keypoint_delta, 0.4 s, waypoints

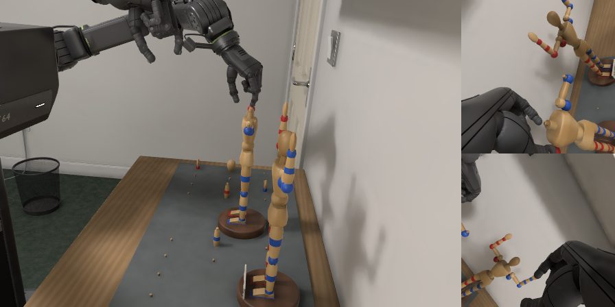R -99 83 610, 33 91 -25, 94 -33 4, 18, tips 13 18 105, 13 61 105, 5 36 62, -9 34 55, -18 33 50. L 44 209 836, 12 98 16, -80 0 60, 18, tips 13 -18 105, 13 -61 105, 6 -36 62, -8 -35 54, -18 -34 49. Base. Camera 538, 2 38 93, 100 -6 0

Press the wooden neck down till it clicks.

R500500500496502499504499500t500500500i500500500m500500500l501500499 L500499504493502497500502492t500500500m500500500r500502502l500500500 B500500500
